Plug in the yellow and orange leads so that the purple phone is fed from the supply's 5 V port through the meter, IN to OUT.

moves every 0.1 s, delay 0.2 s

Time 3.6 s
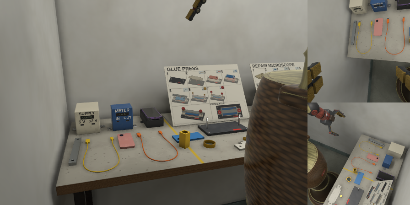C516 R507482394453587518585538536132e622366350

R502516499e498516501
R502520499e496516502
R502520499e496516502
R501517500e498517501
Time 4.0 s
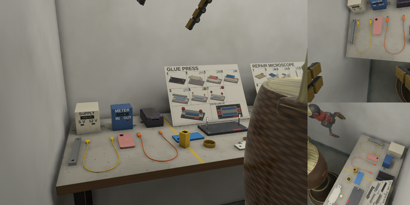C516 R508487394453587518585538536132e622371350

R501514500e500518500
R502515499e500518500
R502516499e500517500
R502516499e499517501
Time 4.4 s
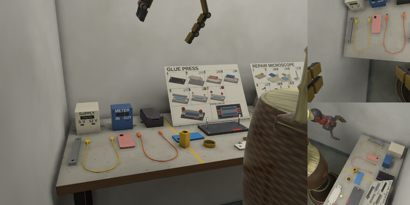C516 R507497394453587518585538536132e621378350

R501514500e500517500
R501515500e500517500
R502516499e499517500
R502516499e499516501
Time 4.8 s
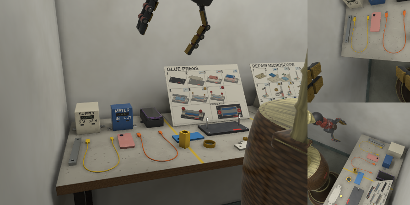C516 R507504394453587518585538536132e621386350

R502514499e500516500
R502515499e499516501
R501515499e499516501
R501515500e499517500
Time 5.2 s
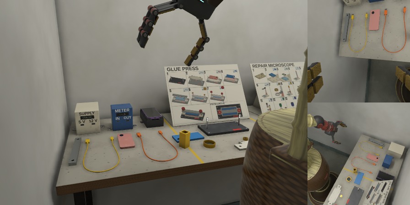C516 R508511394453587518585538536132e621393350

R501515500e500517500
R502515499e500517500
R502515499e499516500
R502515499e499516500
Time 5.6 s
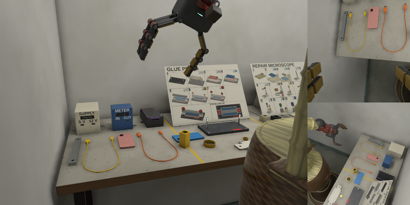C516 R507519394453587518585538536132e621400350

R501514500e499516500
R501514500e499516500
R501514500e500516500
R502515499e500517500
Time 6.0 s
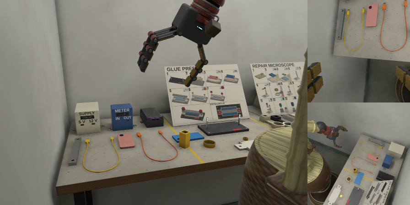C516 R507526394453587518585538536132e621407350

R502516499e500517500
R502515499e499517500
R501514499e500516500
R501514500e500516500
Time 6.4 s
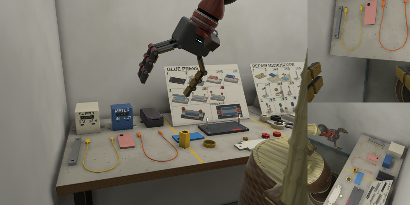C516 R508533394453587518585538536132e621414350

R502515500e499516500
R502515499e499516501
R501515499e499516501
R501514499e500516500
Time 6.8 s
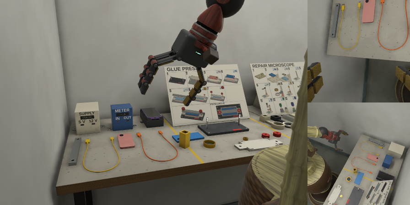C516 R508540394453587518585538536132e621421350

R501512500e501516500
R502508500e504516499
Re503510499
hold
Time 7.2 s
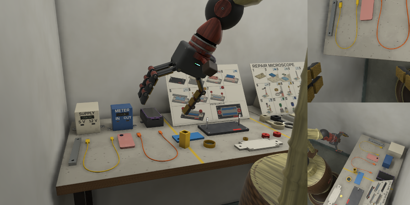C516 R507546394453587518585538536132e621428350

hold
hold
R501500499
R501499499500500500460
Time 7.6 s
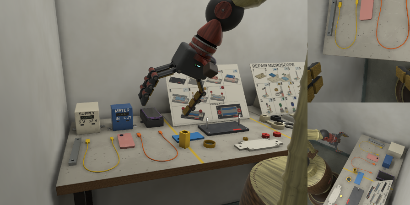C516 R508546394453587518585538536132e622431350

R500492500500500500460
R496484501500500500460
R486490509
R474505521501501500500
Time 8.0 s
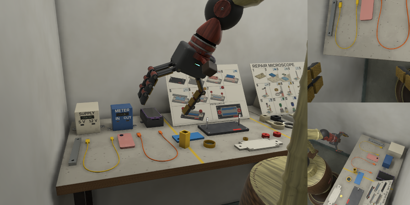C516 R507545394453587518585538536132e622431350

R463520531501501499460
R460527535501501499460
R459529535501502500460
R461529534502502501460
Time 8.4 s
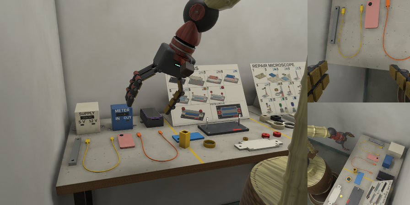C516 R494549404455587519586536535110e608429355

R461528533502502501460
R460528533501502501460
R459528534501502501460
R459529534501502501468
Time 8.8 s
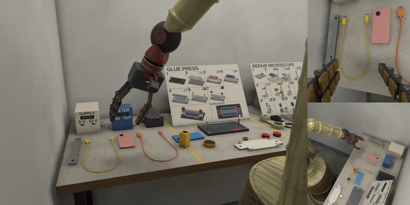C516 R476562418457588521587535533073e581431368

R460528533
R461528532501501501500
R464525529502501501500
R469522526
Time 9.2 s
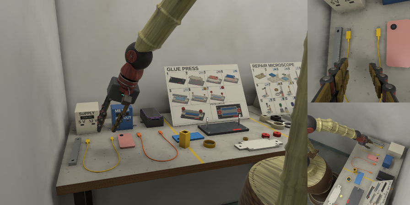C516 R458575432458588522588535531037e558441380

R475517521
R481513516
R488507509
R496501504
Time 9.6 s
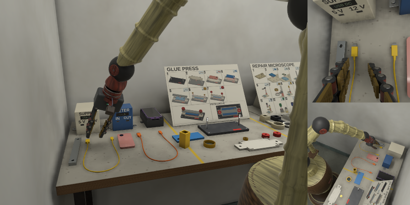C516 R446584442458588523589534531036e543451389

hold
R502497499
R501498499500500500487
R499499500499501497500
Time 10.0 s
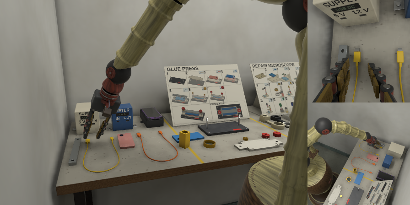C516 R443586444457587523588535531036e540454391

R497500501496501493500
R496500502495500491500
R496499503494500491500
R497500502494500490500
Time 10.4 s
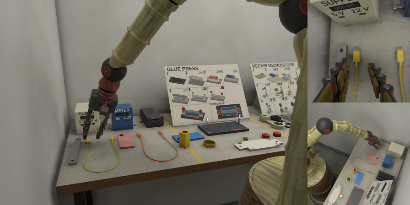C516 R441586445463591520591530529036e538455392

R496500501494500490500
R496500501495500490500
R496500502495501491500
R496499502495501491500
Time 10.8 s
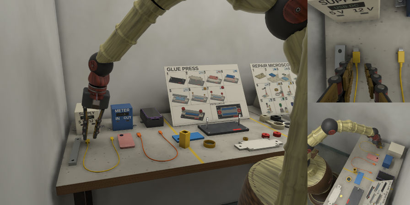C516 R439587446477597512594519527023e532460395

R497500502494500490500
R496500501494500490500
R496500501494500490500
R497501501496500493500
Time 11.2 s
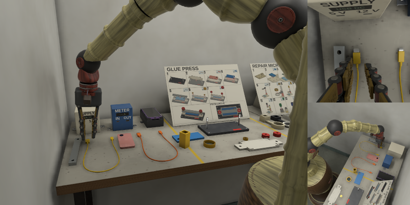C516 R437588447492600504596507526023e525467399

R500503500
R502503499
R502499499
hold
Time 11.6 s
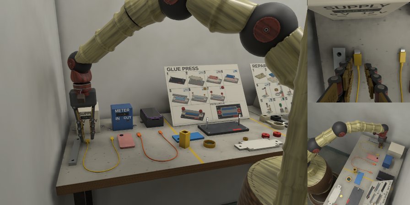C516 R436590447501600499597499526023e519474402

hold
hold
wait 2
R502496499
hold
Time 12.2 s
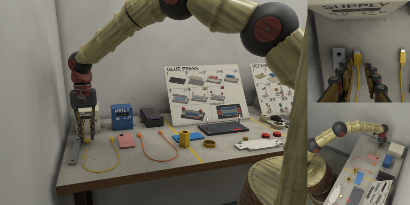C516 R436590447500600500597500526023e519474402

R502497499
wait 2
R501499499
R501501499
R501503499
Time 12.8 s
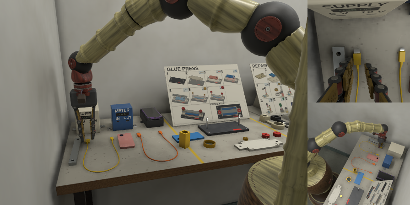C516 R436589447500600500597500526023e520474402

R501505499
R501506499
R502507499
R502506499
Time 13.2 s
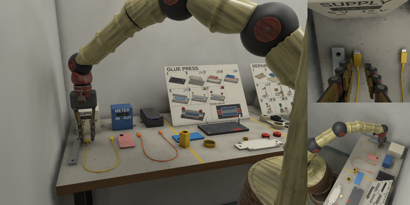C516 R436591447500600500597500526023e519475402

R502504499
hold
R501500500500500500477
hold
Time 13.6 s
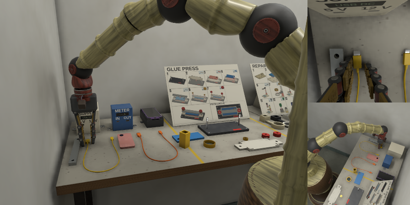C516 R436594447500600500597500526023e518476402

hold
hold
hold
hold
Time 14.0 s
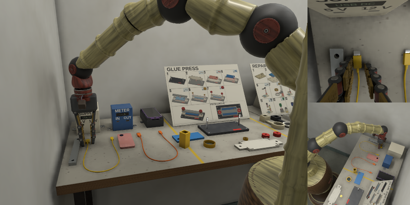C516 R436594447500600500597500526023e518476403

hold
hold
hold
hold
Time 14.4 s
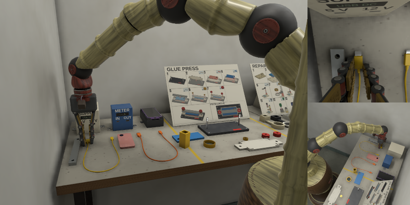C516 R435594447500600500597500526015e518476403

R502489499
R501478500
R494467504501500501500
R488466509
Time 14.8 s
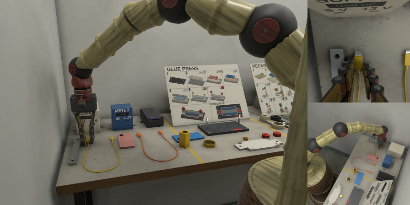C516 R436594447500600500597500526015e518476402

R484479516501500500500
R485498522
R490506522
R496502517
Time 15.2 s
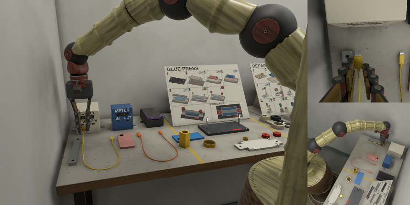C516 R431582451499600501597500526015e518475403

R501498508501500501500
hold
hold
hold
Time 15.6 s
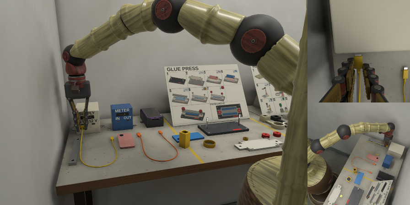C516 R427584458500600501597500526015e515482407

hold
hold
hold
R501498500
